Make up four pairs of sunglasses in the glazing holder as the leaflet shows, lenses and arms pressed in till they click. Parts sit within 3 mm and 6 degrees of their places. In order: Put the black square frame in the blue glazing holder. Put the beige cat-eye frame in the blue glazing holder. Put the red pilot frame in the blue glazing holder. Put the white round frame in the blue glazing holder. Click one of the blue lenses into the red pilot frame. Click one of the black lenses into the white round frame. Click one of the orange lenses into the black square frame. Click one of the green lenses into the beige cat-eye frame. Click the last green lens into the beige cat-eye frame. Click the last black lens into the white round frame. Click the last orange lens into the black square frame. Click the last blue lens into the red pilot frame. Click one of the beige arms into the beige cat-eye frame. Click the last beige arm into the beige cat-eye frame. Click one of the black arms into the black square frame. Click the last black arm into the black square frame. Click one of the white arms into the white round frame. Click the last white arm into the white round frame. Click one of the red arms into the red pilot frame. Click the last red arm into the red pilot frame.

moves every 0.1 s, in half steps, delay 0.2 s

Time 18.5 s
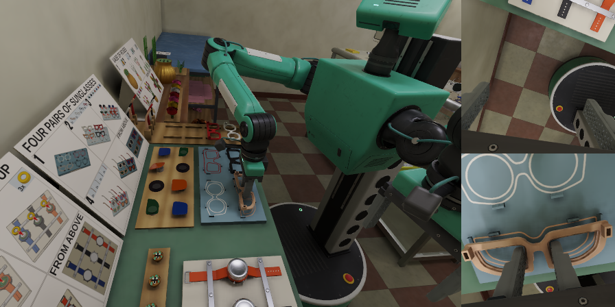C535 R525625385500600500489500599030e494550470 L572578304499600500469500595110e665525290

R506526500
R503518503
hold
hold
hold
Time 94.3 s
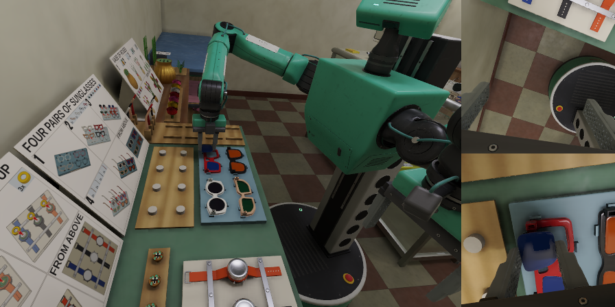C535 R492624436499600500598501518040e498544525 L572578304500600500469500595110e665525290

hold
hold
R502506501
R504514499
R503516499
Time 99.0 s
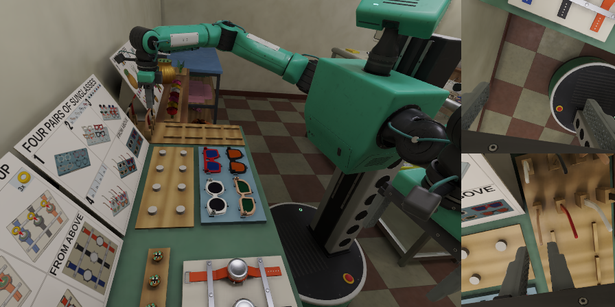C535 R435595455501600500489500599022e498542523 L572578304500600500469500595110e665525290

R501500503499500502500
hold
R501502503
R503514499
R503528497
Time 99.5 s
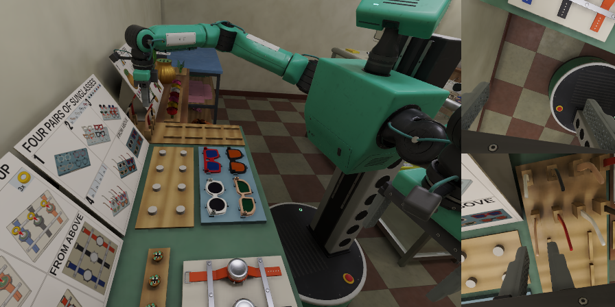C535 R433595455500600500488500599022e498543523 L572578304500600500469500595110e665525290

R503542499
R502550501
R502542501
R504528501
R502514501
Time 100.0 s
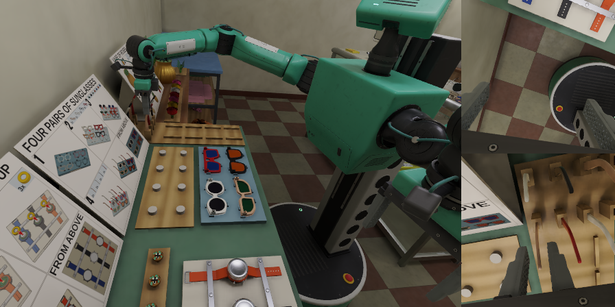C535 R433605454500600500488500599022e497547523 L572578304500600500469500595110e665525290

R501506503
R501502503
R501500503500500500478
hold
R502498501
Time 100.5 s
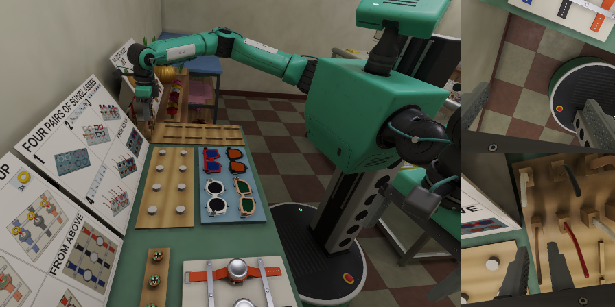C535 R434608455500600500488500599021e496549524 L572578304500600500469500595110e665525290

hold
hold
hold
R502468501
R502438501
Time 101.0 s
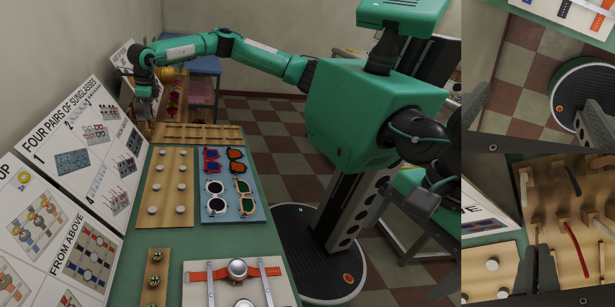C535 R434608455500600500488500599003e496549524 L572578304500600500469500595110e665525290

R505422498e505464491
R512428491
R532450469
R555476448
R578488426
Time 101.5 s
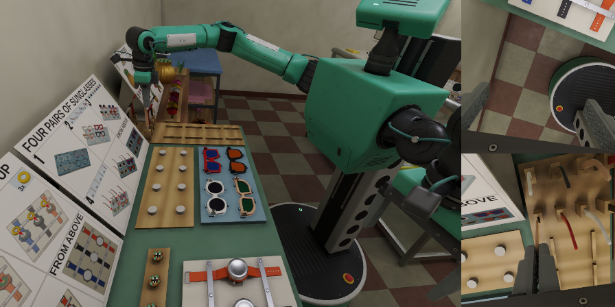C535 R435594453500600500488500599003e498542523 L572578304500600500469500595110e665525290

R592490412e496482469
R599490404e496478458
R599492404e494482451
R600492407e495482445
R597492408e495482438
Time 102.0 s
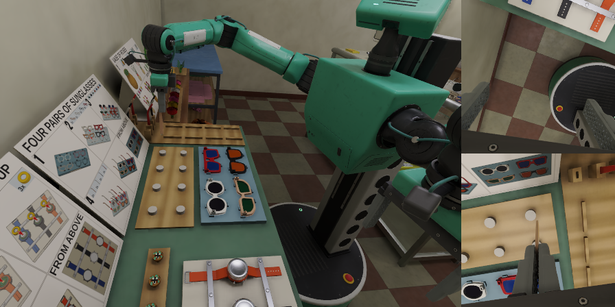C535 R458590430499600500488500599003e497536514 L572578304500600500469500595110e665525290

R598494406498500499500e496484430
R598498406e498486425
R598502406e500488417
R598506406e504490412
R597508408
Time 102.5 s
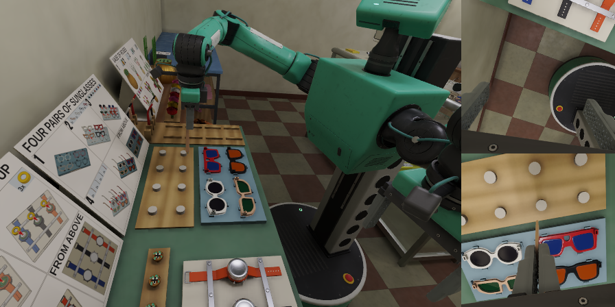C535 R482589407500600500488500599003e496532499 L572578304500600500469500595110e665525290

R597506408
R597506408
R595508409e526494399
R585508418
R571508434
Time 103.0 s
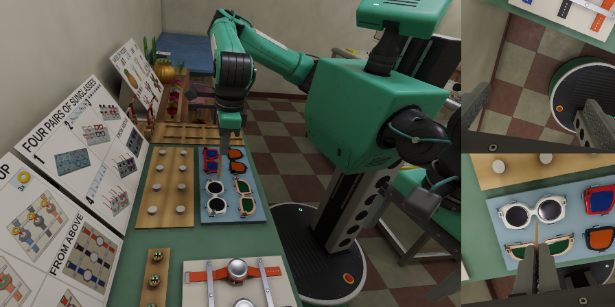C535 R508591381500600501488499599003e499529473 L572578304500600500469500595110e665525290

R545516459
R522522480
R508516496
hold
hold
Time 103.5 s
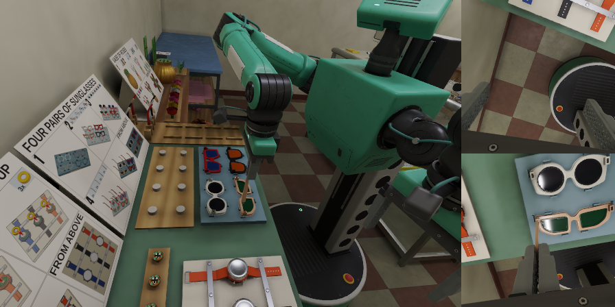C535 R523595365500600500488500599003e504530456 L572578304499600500469500595110e664525290

hold
R509514503
R515532505
R511534506
R502524505
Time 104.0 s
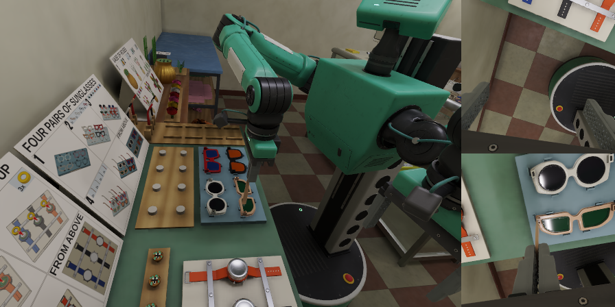C535 R525598366500600500488500599003e504532456 L572578304499600500469500595110e665525290

R501518504
R501516503
R501516503499500502500
R501516503
hold
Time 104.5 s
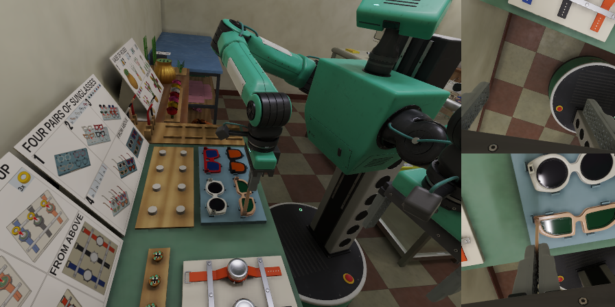C535 R525604366500600500488500599003e503534455 L572578304499600500469500595110e665525290

hold
R499506502
R499500502500500500512
R501498503
hold
